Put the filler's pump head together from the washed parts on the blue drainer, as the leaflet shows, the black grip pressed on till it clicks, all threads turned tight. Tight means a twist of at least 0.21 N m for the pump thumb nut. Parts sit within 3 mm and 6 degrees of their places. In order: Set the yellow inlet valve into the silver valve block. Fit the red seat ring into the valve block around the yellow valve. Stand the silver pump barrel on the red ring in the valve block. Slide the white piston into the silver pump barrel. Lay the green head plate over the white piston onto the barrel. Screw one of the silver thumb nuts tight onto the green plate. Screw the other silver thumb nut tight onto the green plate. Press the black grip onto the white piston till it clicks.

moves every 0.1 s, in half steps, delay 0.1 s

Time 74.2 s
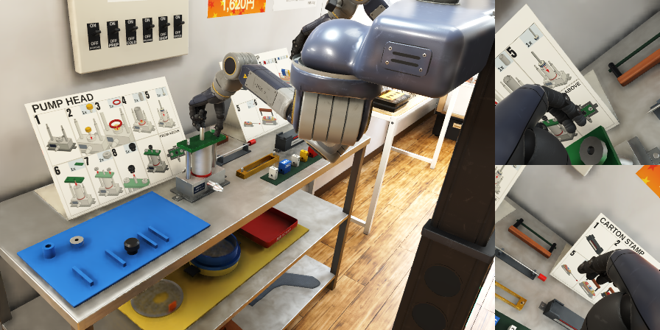C528 R549574566500600499422500563096t515488623i521606624m504606625r487607622l472604602e631570546 L476620536500600500578500437046t514487624i524426625m506426625r490459563l478460557e547588463

L480498533l500500502
L498498539t504492500r500500502
L523498532t506493500r500501501l501500501
L544500518t509496500r500501501
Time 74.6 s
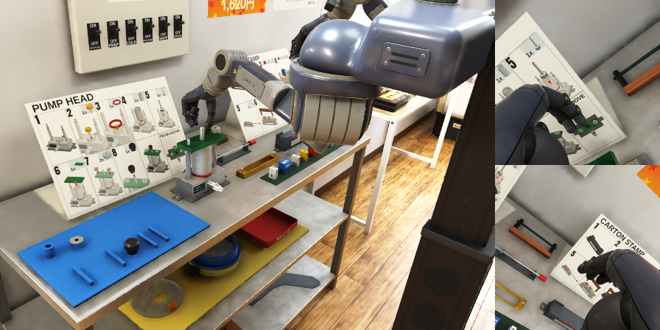C528 R548574566500600500422500563096t515488623i521606624m504606625r487607622l472604602e631570546 L473620542500600500578500437040t509480624i524425625m506426625r490459565l478460559e542585466

L551500496t509502501e533506492
L545502474t507508502
L526504459t502511502
L502502454t498511501
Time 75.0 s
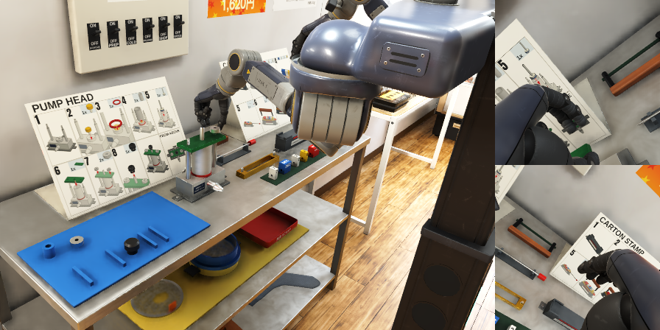C528 R549574567500600499422500563096t515488623i521606624m504606625r487607622l472604602e631570546 L482620541499600500578501437037t520477624i524425625m506426625r490460566l479460559e548586464

L479500464t497507500
L464500481t496504500
L462500504t496499500
L469498522t497497500
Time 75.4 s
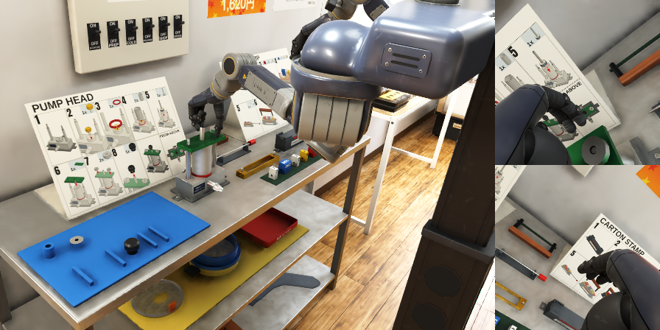C528 R549574566500600499422500563096t515488623i521606624m504606625r487607622l472604602e631570546 L477620535500600500578500437048t517489625i524425625m506426625r490460566l479460559e549589462

L483496532t499492499
L500498537t502490499
L523496532t506490500
L542498521t510494500
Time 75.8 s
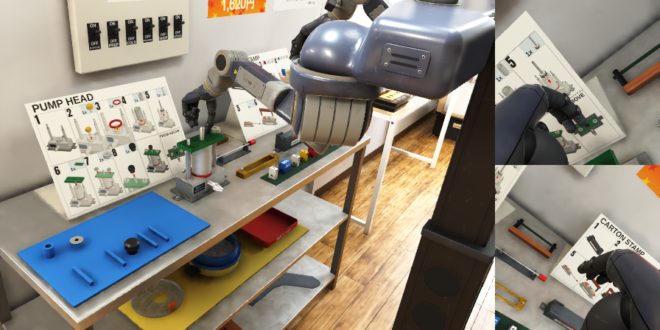C528 R549574566500600500422500563096t515488623i521606624m504606625r487607622l472604602e631570546 L473620542500600500578500437041t507482623i524425625m506426625r490460566l479460559e542586466

L551500498t510500501e532504491
L548502476t509507502e539512484
L528504459t505513502
L503504452t500514502
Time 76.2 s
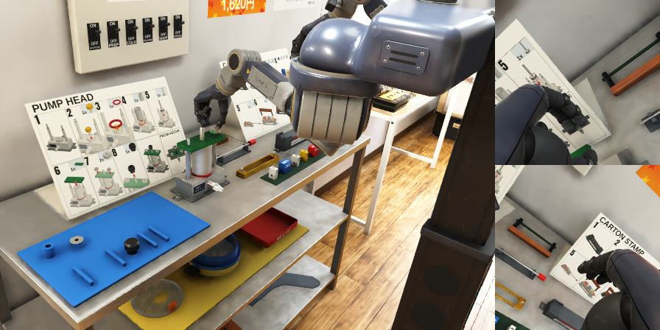C528 R549574567500600499422500563096t515488623i521606624m504606625r487607622l472604602e631570546 L482620542499600500578501437033t521474623i524425625m506426625r490460566l479460559e548586464

L480500463t497510501
L464500481t496506500
L462500504t495499500
L468498523
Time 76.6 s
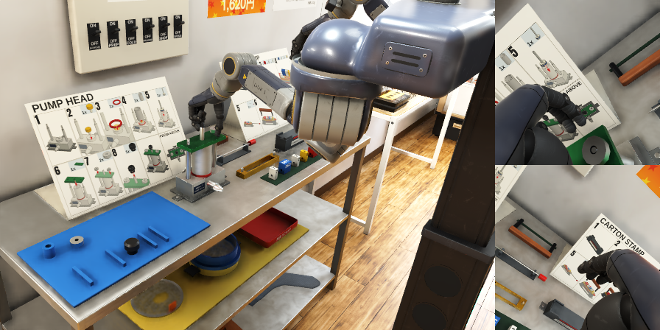C528 R549574566500600500422500563096t515488623i521606624m504606625r487607622l472604602e631570546 L476620536500600500578500437050t517491625i524425625m506426625r490460566l479460559e547588463

L482496534t497491500
L501496538t502489500
L524496531t506490500
L541498518t509494500
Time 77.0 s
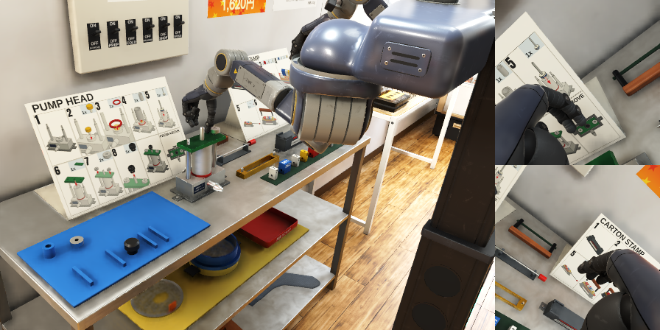C528 R549574566500600499422500563096t515488623i521606624m504606625r487607622l472604602e631570546 L473620542500600500578500437040t508481624i524425625m506426625r490460566l479460559e542585466

L550500497t509500500
L546502475t508506501e539516484
L528504459t504511502e535518484
L507502453t499513502
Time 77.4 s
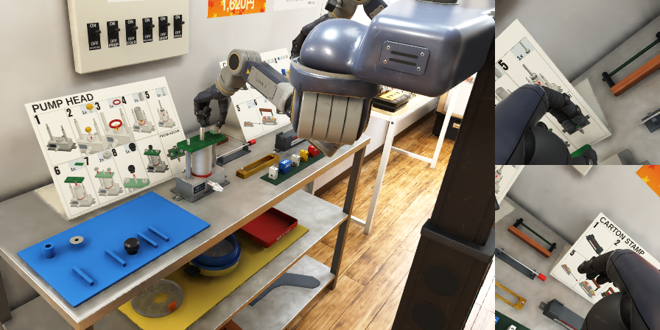C528 R550574567500600499422500563096t515488623i521606624m504606625r487607622l472604602e631570546 L482620540500600500578501437035t522475624i524425625m506426625r490460566l479460559e549588463

L497500468t496511501
Lt495506500
Lt496500500
Lt497496500
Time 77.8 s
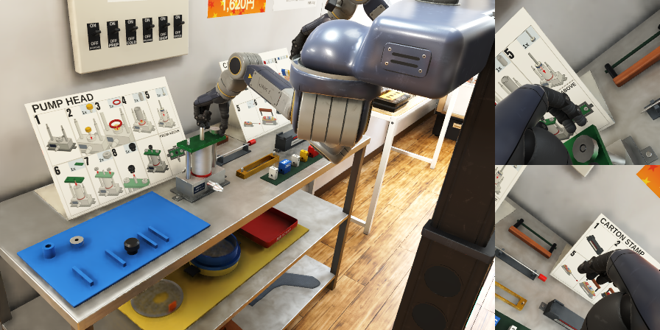C528 R549574566500600500422500563096t515488623i521606624m504606625r487607622l472604602e631570546 L481620536500600500578500437045t517486625i524425625m506426625r490460566l479460559e551589462

hold
Lt499497500
L501498496
L502498497t500498500
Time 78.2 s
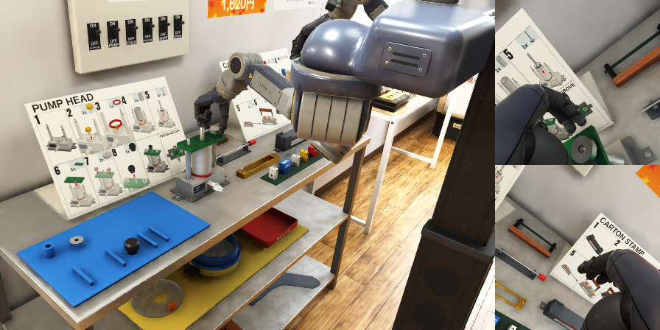C528 R549574566500600499422500563096t515488623i521606624m504606625r487607622l472604602e631570546 L482620536500600500578500437041t515482625i524425625m506426625r490460566l479460559e551589462

hold
hold
hold
L483498492
L466498489
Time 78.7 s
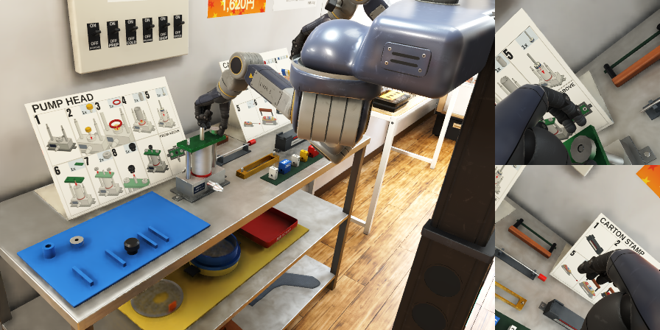C528 R549574566500600499422500563096t515488623i521606624m504606625r487607622l472604602e631570546 L482620537500600500578500437041t515481625i524425625m506426625r490460566l479460559e551589462

L459498502t499497499
L461500518
L476498532t500490499
L498498539t504489499
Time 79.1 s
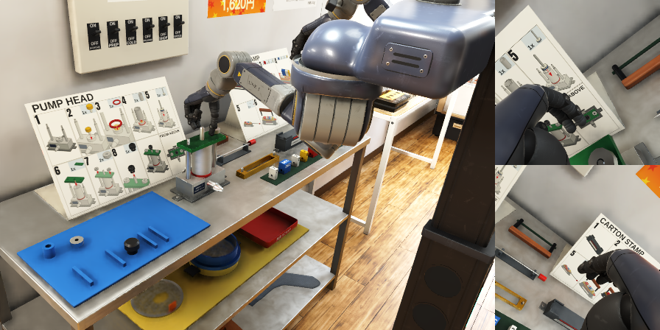C528 R549574566500600500422500563096t515488623i521606624m504606625r487607622l472604602e631570546 L473620539500600500578500437044t509484624i524425625m506426625r490460566l479460559e544586465

L523498532t507491500
L540498517t508496500
L546498495t508502501
L540500473t505506501e536514485
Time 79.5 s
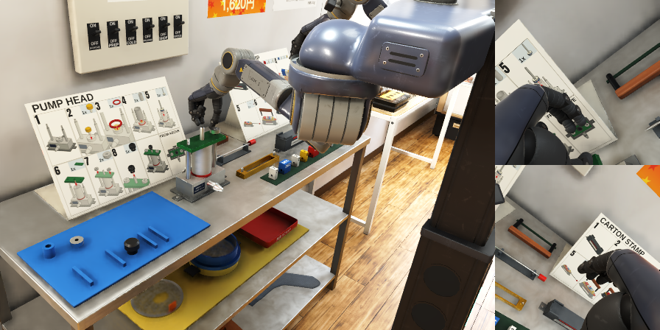C528 R549574567500600499422500563096t515488623i521606624m504606625r487607622l472604602e631570546 L479619544499600500578501437030t517471623i524425625m506426625r490460566l479460559e545586465

L523502460t502509502
L501500458t499508501
L478502466t496507501
L464500481t495504500
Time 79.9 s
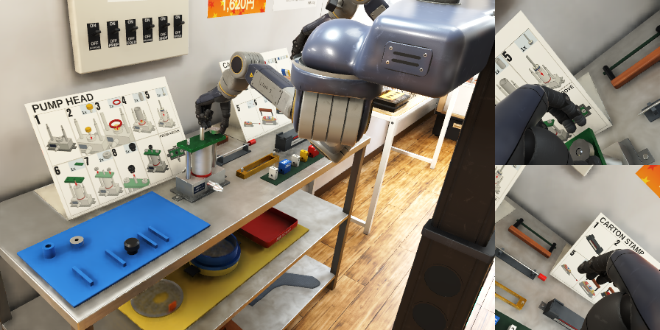C528 R549574566500600499422500563096t515488623i521606624m504606625r487607622l472604602e631570546 L482620537499600500578501437040t520481625i524425625m506426625r490460566l479460559e550589462

L459500502t495500500
L464498521t496497500
L478496533t498492500
L497498540t502489500
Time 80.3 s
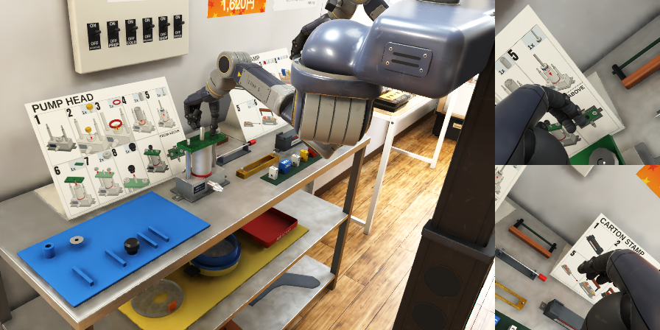C528 R549574566500600500422500563096t515488623i521606624m504606625r487607622l472604602e631570546 L474620538500600500578500437049t510489625i524425625m506426625r490460566l479460559e545588464

L522498534t506489500
L541498518t509493500
L548498496t509499500
L545500476t508506501e538512486
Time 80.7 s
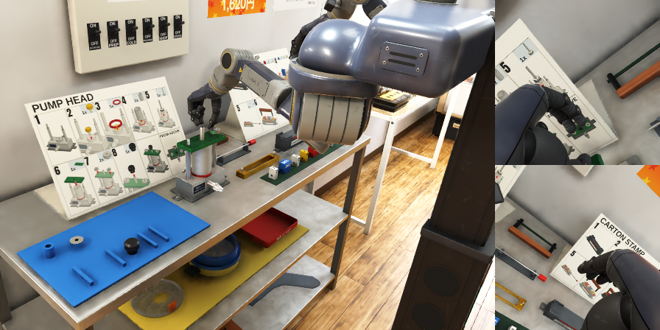C528 R549574567500600499422500563096t515488623i521606624m504606625r487607622l472604602e631570546 L477620544499600500578501437030t513471623i524425625m506426625r490460566l479460559e543585466

L527502460t504510501
L506502455t500513502
L496500469t497510501
L496500489t495506500
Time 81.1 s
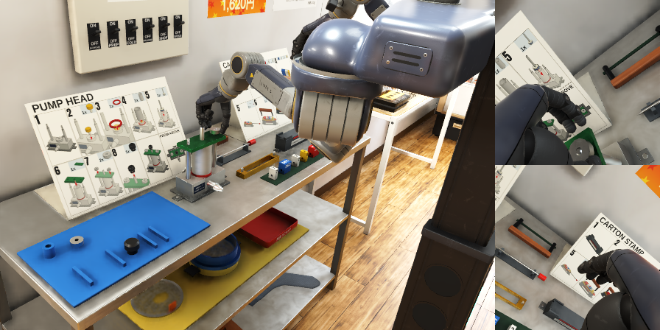C528 R549574566500600499422500563096t515488623i521606624m504606625r487607622l472604602e631570546 L482620536499600500578501438041t520482624i524425625m506426625r490460566l479460559e551589462

Lt496501500
Lt497498500
Lt498497500
hold
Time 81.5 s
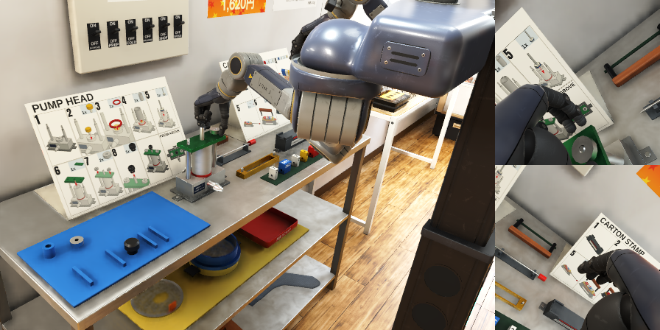C528 R549574566500600499422500563096t515488623i521606624m504606625r487607622l472604602e631570546 L482620537500600500578500437042t516483624i524425625m506426625r490460566l479460559e551589462

L492498494
L474498491
L464498498
L460498510t499496500
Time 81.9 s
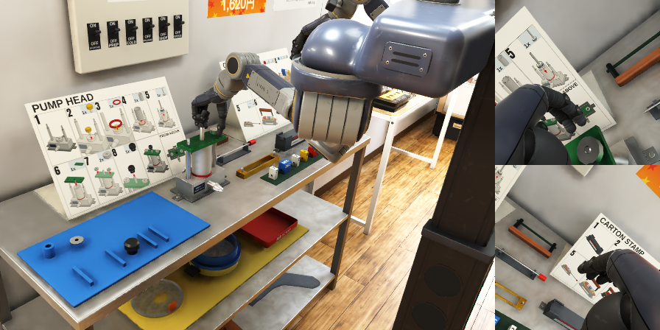C528 R549574566500600499422500563096t515488623i521606624m504606625r487607622l472604602e631570546 L479620536500600500578500437045t516486625i524425625m506426625r490460566l479460559e549589462

L469498524t500492499
L486498535t503488499
L511498536t506488499
L531498526t509491500
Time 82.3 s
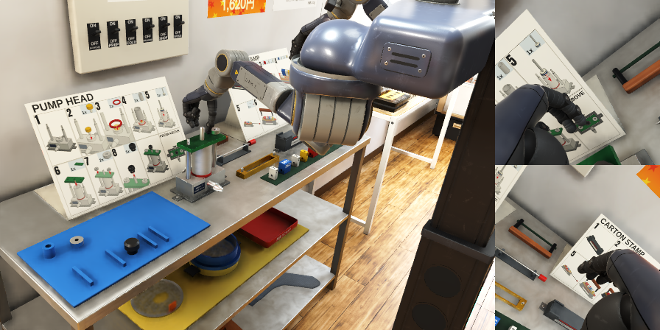C528 R548574566500600499422500563096t515488623i521606624m504606625r487607622l472604602e631570546 L474620542500600500578500437036t510477623i524425625m506426625r490460566l479460559e543585466

L542500507t508498501
L544500485t507503501
L531500468t504507502e534514485
L511502458t501510502
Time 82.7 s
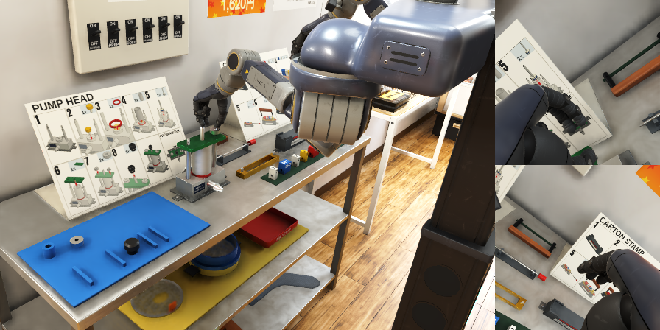C528 R549574567500600499422500563096t515488623i521606624m504606625r487607622l472604602e631570546 L481619542499600500578501437030t520470623i524425625m506426625r490460566l479460559e546586464

L499502462t497511502
Lt493511501
Lt492507500
Lt493503500
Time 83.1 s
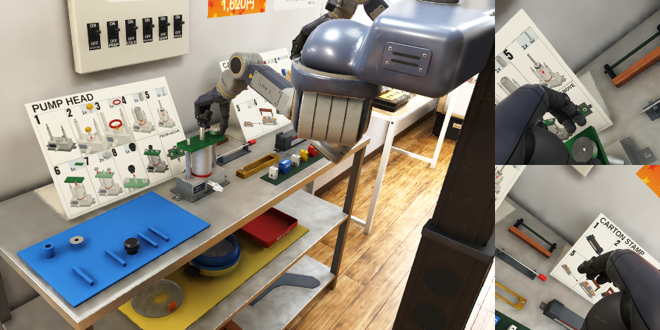C528 R549574566500600499422500563096t515488623i521606624m504606625r487607622l472604602e631570546 L482620537500600500578501438043t517484625i524425625m506426625r490460566l479460559e550589462

Lt496499500
Lt499497500
L498498496t501496500
L486498492
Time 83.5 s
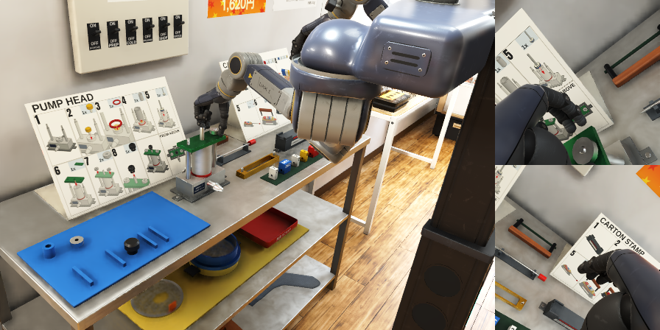C528 R549574566500600499422500563096t515488623i521606624m504606625r487607622l472604602e631570546 L482620537500600500578500437042t514483625i524425625m506426625r490460566l479460559e550589462

L470498490t501497499
L463498502
L463498520500498500500t500493499
L466498535500486500500t502490499
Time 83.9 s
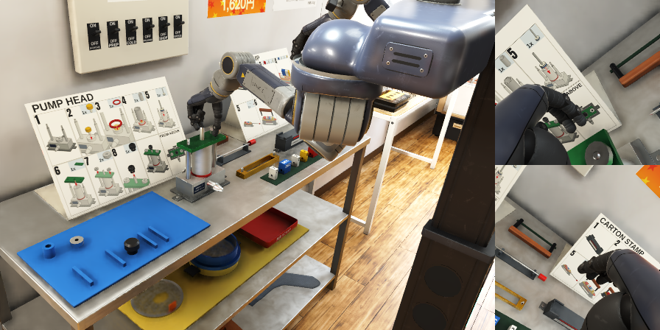C528 R549574566500600500422500563096t515488623i521606624m504606625r487607622l472604602e631570546 L475620537500600499578500438049t511489624i524425625m506426625r490460566l479460559e545587464

L478498543503472500500t505487499
L515498536502466501500t506491499
L548496519502466501500t502499500
L561496485502466501500t500503501
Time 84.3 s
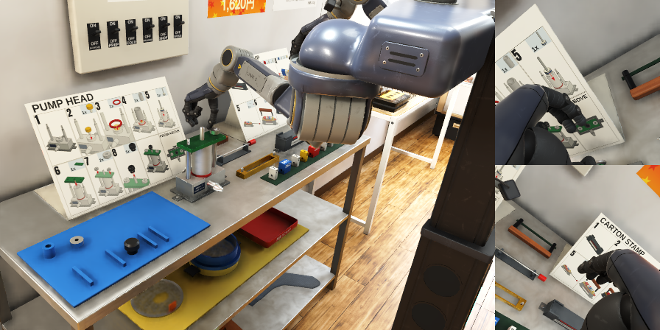C528 R549574567500600499422500563096t515488623i521606624m504606625r487607622l472604602e631570546 L475620545500600500589500454036t516476623i524425625m506426625r490460566l479460559e540583467

L555496456500466500500t499504501e546514485
L529500447500466500500e535512486
L505500454500466500500e515506494
L496500472498460499500t500501500e494490505
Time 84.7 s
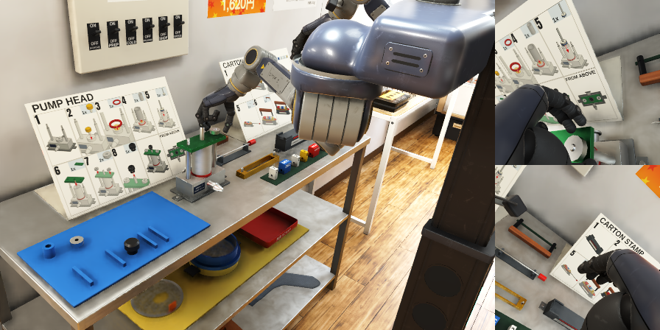C528 R549574566500600500422500563096t515488623i521606624m504606625r487607622l472604602e631570546 L484620537499600501598501479039t515480624i524425625m506426625r490460566l479460559e549585464

L498502489498458499500e481476516
L500498497500474500500
hold
hold
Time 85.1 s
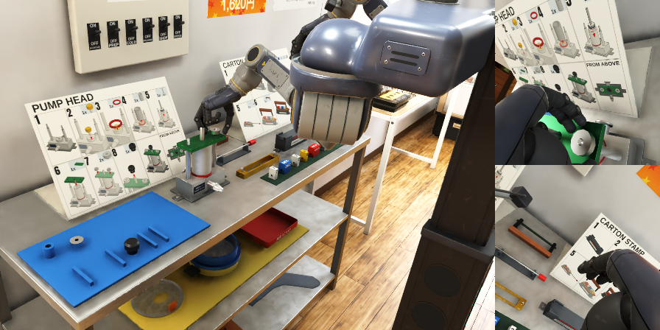C528 R549574567500600499422500563096t515488623i521606624m504606625r487607622l472604602e631570546 L483620535500600500600500502040t515480624i524425625m506426625r490460566l479460559e547583466

L502498497500500500500
hold
hold
L500498497
hold
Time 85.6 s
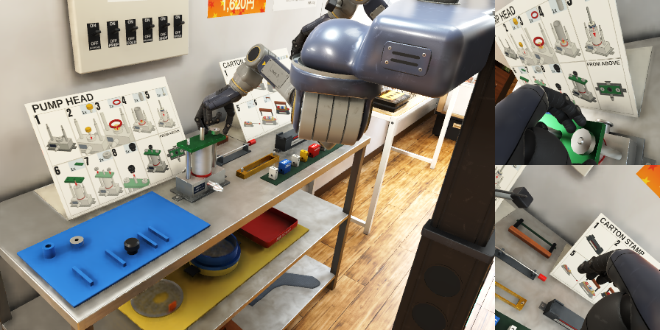C528 R549574566500600499422500563096t515488623i521606624m504606625r487607622l472604602e631570546 L484620535500600500600500502040t515481624i524425625m506426625r490460566l479460559e547583466

hold
L500500497
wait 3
Lt500492500i500509500m500508500
Lt500488500i500512500m500511500
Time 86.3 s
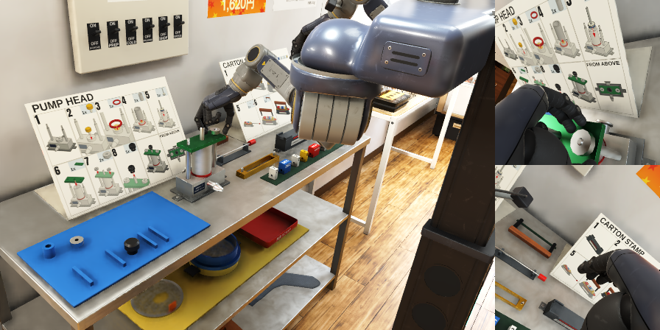C528 R549574566500600499422500563096t515488623i521606624m504606625r487607622l472604602e631570546 L483620535500600500600500502040t515480624i524426625m506426625r490460566l479460559e547583466

Lt500489500i500512500m500511500
Lt501492498i499504499m500504499r500500499
Lt502479493i498510496m500508496r500500497l500500498
L501500496498504499500t504466485i497516493m499514492
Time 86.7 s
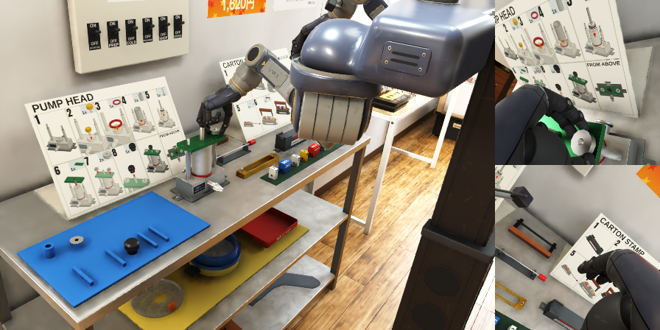C528 R549574566500600499422500563096t515488623i521606624m504606625r487607622l472604602e631570546 L483620535500600500600500502023t515472624i524434626m506435625r490460566l479460559e547583466

L501498496500526500500t504466485i498518494m499515493r500500497l500500497
L498498496500552500500t504465484i498520493m499516493r500500497
L498498496500562500500l501499498
L500498497500564500500r500500497l501499498
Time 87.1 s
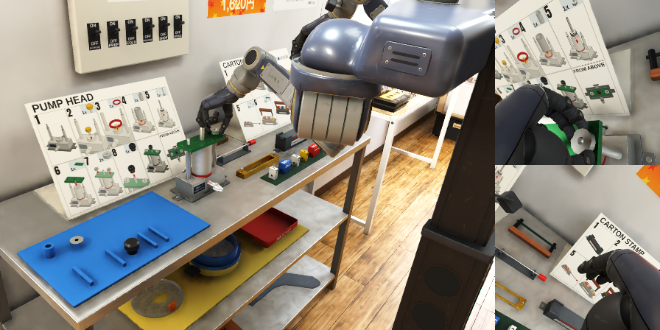C528 R549574566500600499422500563096t515488623i521606624m504606625r487607622l472604602e631570546 L483620535500600500597500476019t517470624i524434625m505437624r490460562l479460556e550586464

L498498499500564500500t501466485m500513494l500499498e510514490
L498498499502564501500t499469487i496519494m501512495r500499497l500500498
L500498500502566501500t496470488i496517494m501511496r500499497l500500498
L500496500500562500500t494472488m501509496l500499498
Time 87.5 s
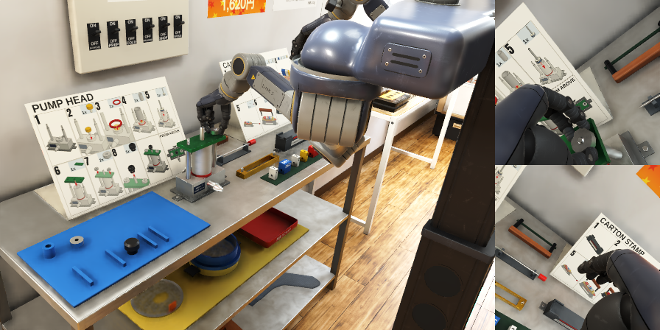C528 R549574566500600499422500563096t515488623i521606624m504606625r487607622l472604602e631570546 L483620535500600500575500434018t522469624i525435625m505438624r490459559l479459553e552590461

L502496501501538498500t492474489i496517494r500499498l500499498
L503498500501514498500t491476491i497516495m501506497
Lt490477491i497515495r499499499
L504496501500502500500t489477491m501505498r499499499
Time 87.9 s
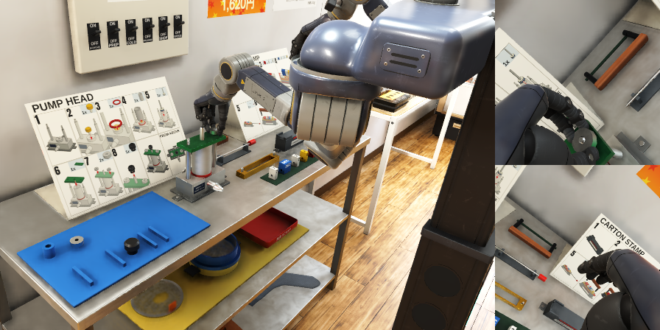C528 R549574566500600499422500563096t515488623i521606624m504606625r487607622l472604602e631570546 L483620534500600500559500419018t522470624i524434626m505439624r490458556l478458551e550591461

L504498501500506500500t488478492r499498499
L504498501500528500500
L503498500500548500500t489477491r500499500
L504498501500536500500
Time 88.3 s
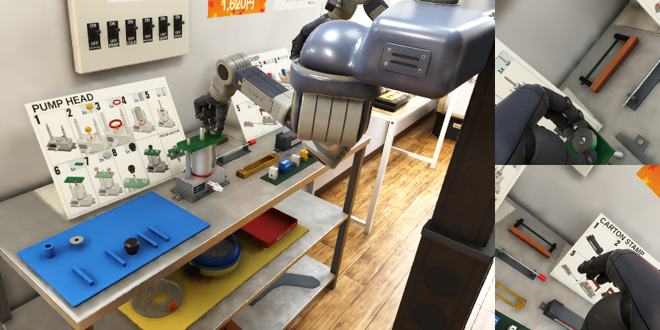C528 R549574566500600499422500563096t515488623i521606624m504606625r487607622l472604602e631570546 L483620534500600500548500412019t520470624i524434626m504439624r489457556l478458551e549592461

L504498501
Lt489475490
hold
L504498501501508498500t488474489i498517494m502506497
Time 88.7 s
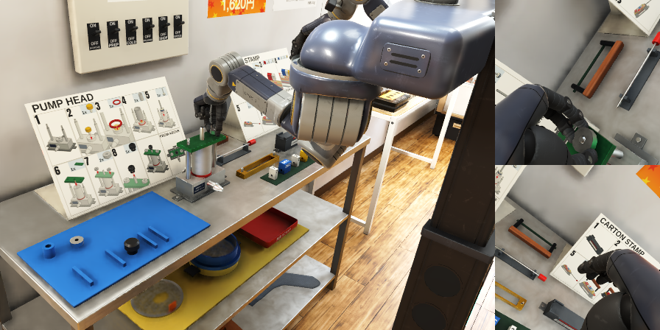C528 R549574566500600499422500563096t515488623i521606624m504606625r487607622l472604602e631570546 L483620534499600500539500408019t520470624i524433626m504439624r490457556l478458551e546592461

L504498501500530497500e482488511
L504498501498554499500
L510498503498566499500t501479492i497520493m501506498
L514496498500564497500t514489497i497516496m500505498
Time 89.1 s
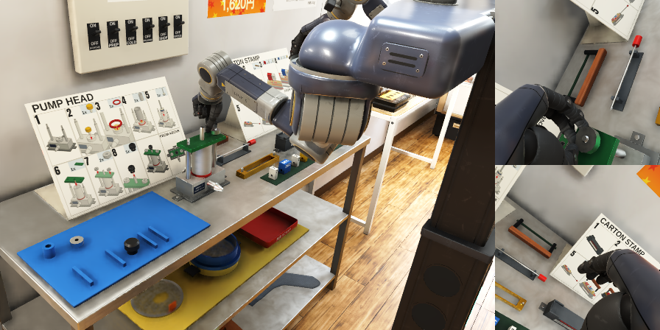C528 R548574567500600499422500563096t515488623i521606624m504606625r487607622l472604602e631570546 L481620535499600500514500401000t503453617i524436625m506443622r490457556l478458551e542590463

L512498491500542497500t512497501i498512497
Lt511501503m499504499
Lt510504504i499510497m499503499
L513502490497502498500t509508505i500508498m499502500
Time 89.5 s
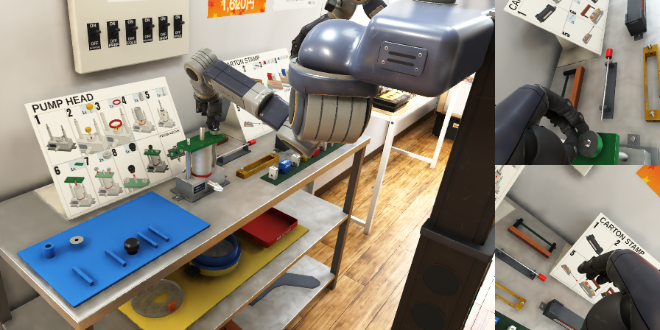C528 R549574567500600499422500563096t515488623i521606624m504606625r487607622l472604602e631570546 L481619536499600502490501400000t506449616i523438625m506442624r490457556l478458551e535588465

L502498494500500500500t509511506i500507499m500501500
L502498494
Lt508508504i499507498m500504498
Lt507506503i499507498
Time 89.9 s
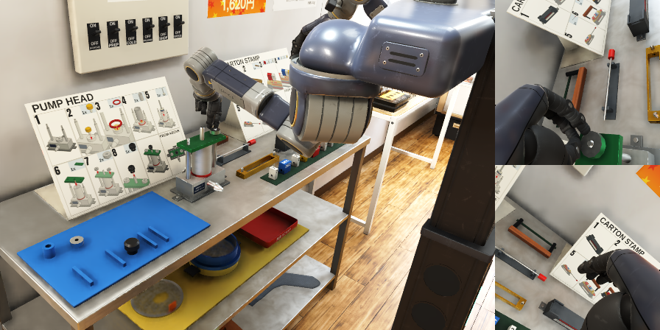C528 R549574566500600499422500563096t515488623i521606624m504606625r487607622l472604602e631570546 L481619537498600503490503401000t508452619i524439626m506441625r490457556l478458551e535588465

hold
L501498496500500500500
hold
hold
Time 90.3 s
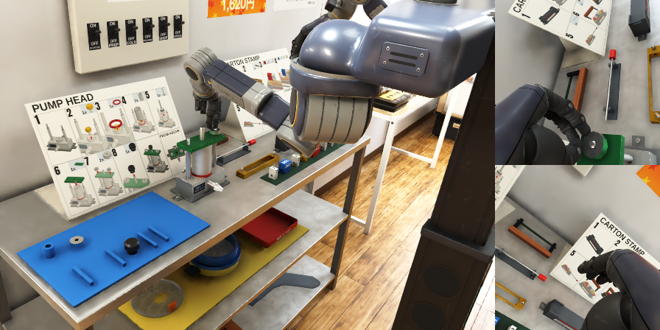C528 R549574566500600499422500563096t515488623i521606624m504606625r487607622l472604602e631570546 L480618537498600504490503401000t510454620i524441625m506443624r490457556l478458551e535588465

hold
Lt505502502
L501498496500500500500
Lt505502502m500502500
Lt504502501r500501501
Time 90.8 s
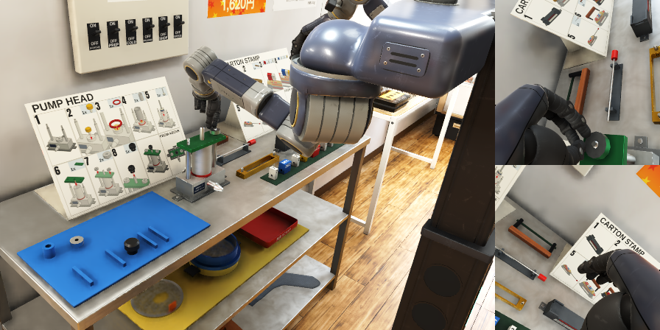C528 R549574566500600499422500563096t515488623i521606624m504606625r487607622l472604602e631570546 L480618537497600505490504401000t512456621i524444625m506444624r490457556l478458551e535588465

L504502495l500500501
Lt503503501i500498500m500498500
Lt503505501i500497500m500497500r500500502l500500501
Lt503511502i500492501m500492501l501502503
Lt503517502i500488501m500488501r500502507l501502506
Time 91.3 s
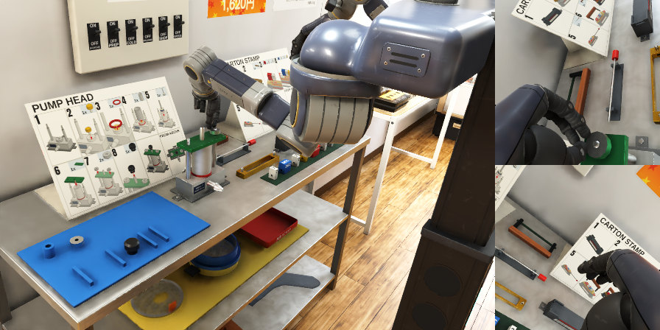C528 R549574566500600499422500563096t515488623i521606624m504606625r487607622l472604602e631570546 L480618537497600505490504401004t513460622i524441624m506441625r490458558l478459553e535588465

Lt502517502i500488501m500488501r500501504l500501504
Lt503516502l500500502
Lt502513501r500500502l500500502
hold
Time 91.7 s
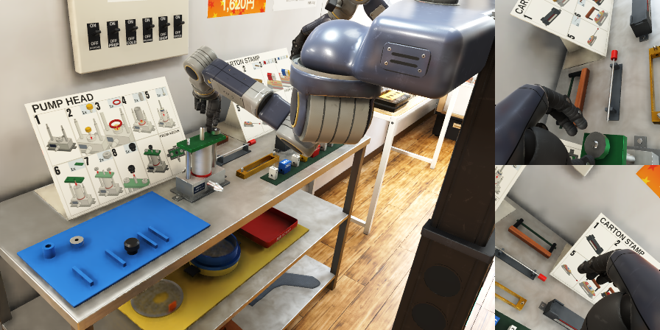C528 R549574566500600499422500563096t515488623i521606624m504606625r487607622l472604602e631570546 L480618537497600504490504401032t515477624i524430625m506429626r490459562l478460557e535588465

Lt500499500
Lr500500502l501500501
hold
hold
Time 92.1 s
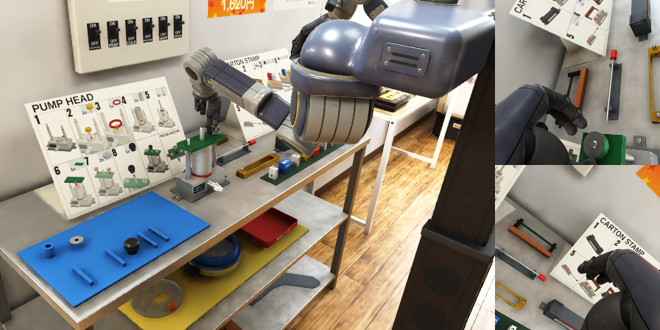C528 R549574566500600499422500563096t515488623i521606624m504606625r487607622l472604602e631570546 L480618537498600504490503401034t515478624i524429626m506429626r490459565l479460559e535588465

L502496497498500499500i500499500m500499500r500501501
L508480489494502495500t500509500i500490500m500491500
L513462480494500495500
L500454473497496498500i500493500
L485454466500494500500
